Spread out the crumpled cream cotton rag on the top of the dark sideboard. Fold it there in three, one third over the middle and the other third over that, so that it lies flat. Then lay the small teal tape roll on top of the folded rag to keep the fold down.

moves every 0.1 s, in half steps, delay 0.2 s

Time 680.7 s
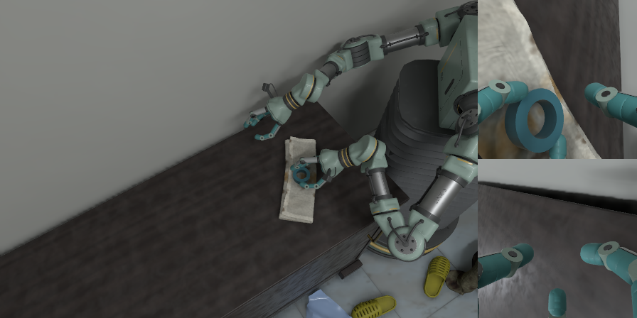C558 R490744430421559482557581513050t500467647i529516647m471517647e584723491 L528760392417556503444417502060t500537646i534481647m467481647e594742324

Lm522503494
Li477504494
L500498500
hold
Lm523503494
Li477504494
hold
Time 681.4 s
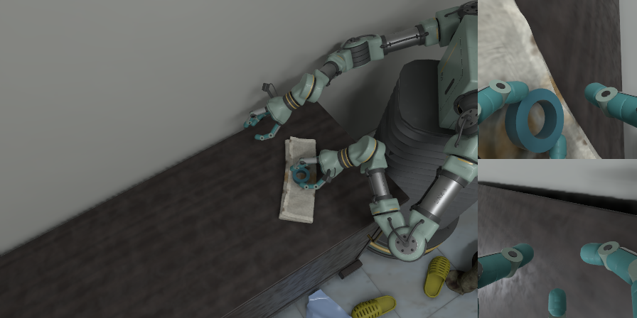C558 R490744430421559482557581513050t500467647i529516647m471517647e584723491 L528760392417556503444417502060t500537646i533481647m467481647e594741324

Li476504493
hold
Lt500509500i484499495m516499495
Lt500515500i491495497m509494497
Li493494498m507493498
Lt500508500i495494498m506493498
Li497495499m504495499
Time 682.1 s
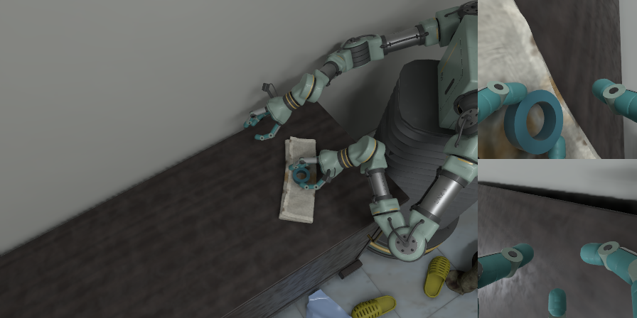C558 R490744430421559482557581513050t500467647i529516647m471517647e584723491 L528760392417556503444417502069t500547647i533479646m465478646e594741324

Li499495500m502495499
L503500503i501495500m501495500
Li502495500m499495500
Li503495500m498495500
